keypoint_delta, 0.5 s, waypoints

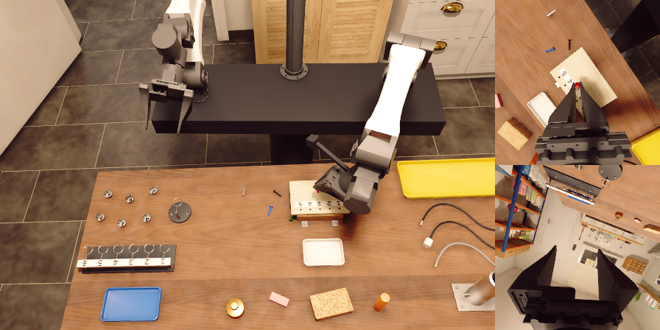R -269 787 638, -16 31 -94, 96 26 -7, 75. L 111 903 523, -36 92 17, 52 4 85, 9. Camera 1008, -6 83 55, 100 7 0

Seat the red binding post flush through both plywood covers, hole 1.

L615547457403439497421440507
